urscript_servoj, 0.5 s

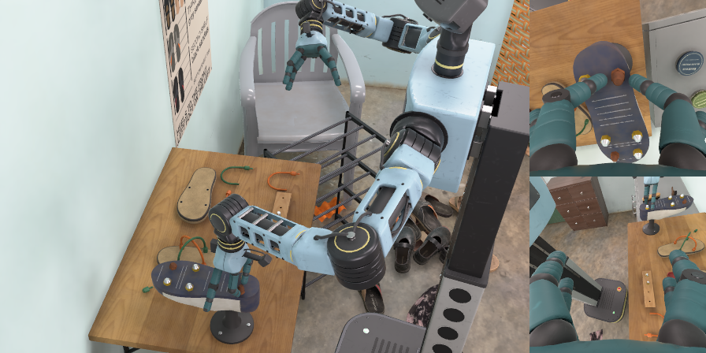R joints 48 51 -35 108 -56 88 -135, 390 -101 418, -30 80 -51, 95 24 -19, 112, tips 19 -66 131, 19 66 131, -19 66 131, -19 -66 131. L joints 24 86 -40 108 -99 76 110, 391 426 190, 0 0 -100, 2 100 0, 23, tips 18 20 131, 19 -20 132, -19 -91 115, -19 95 113. Torso joints 866. Base. Camera -13 1266 1341, 27 -70 -66, -93 -37 0
servoj([0.8392, 0.8857, -0.6037, 1.8861, -0.9689, 1.5331, -2.3599]) # right
rq_move(0) # right
set_thumb([0.019, -0.066, 0.131]) # right
set_index([0.019, 0.066, 0.131]) # right
set_middle([-0.019, 0.066, 0.131]) # right
set_ring([-0.019, -0.066, 0.131]) # right
servoj([0.4230, 1.4988, -0.7028, 1.8923, -1.7267, 1.3285, 1.9266]) # left
rq_move(202) # left
set_thumb([0.018, 0.020, 0.131]) # left
set_index([0.019, -0.020, 0.132]) # left
set_middle([-0.019, -0.091, 0.115]) # left
set_ring([-0.019, 0.095, 0.113]) # left
set_torso([0.866])
set_base([0.000, 0.000, 0.0000])

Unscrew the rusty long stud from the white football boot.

servoj([0.4048, 1.5417, -0.7172, 1.9842, -1.7270, 1.2969, 0.7062]) # left
set_middle([-0.019, -0.092, 0.115]) # left
set_ring([-0.019, 0.095, 0.112]) # left
set_base([0.000, 0.000, -0.0005])
